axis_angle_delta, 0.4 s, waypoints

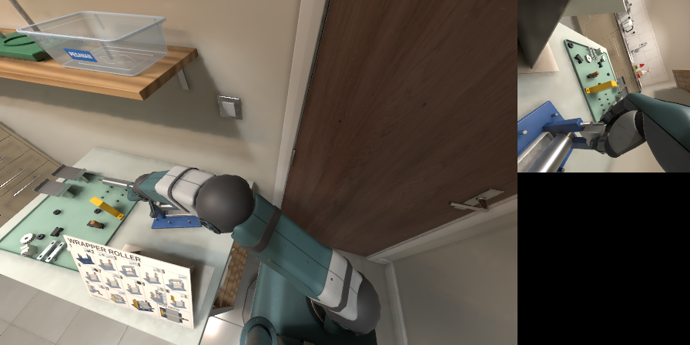R 257 702 166, 38 9 -92, -21 98 1, 17, tips 16 31 125, 21 62 126, 4 63 125. Base. Camera 12 189 803, 59 13 -80, 21 -98 0

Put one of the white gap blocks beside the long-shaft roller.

position: -0.2 0.1 -1.6; rotation: -0.51 -0.50 0.70 2.1; gripper: 0.2; thumb: 0.1 1.0 -0.2; index: 0.0 -0.7 -0.2; middle: 0.0 -0.2 -0.1
